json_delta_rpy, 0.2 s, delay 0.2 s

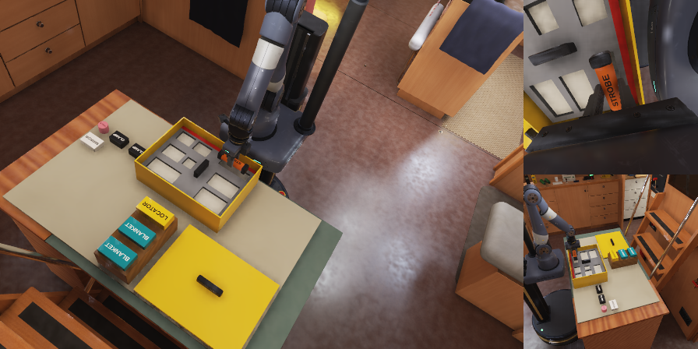R 268 33 135, -1 -1 -100, -100 0 1, 27. Base. Camera 985 354 1191, -56 -16 -81, -52 83 19

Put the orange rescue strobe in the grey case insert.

{"arm": {"position": {"x": -0.7, "y": 0.1, "z": -1.5}, "grip": 0.19}}
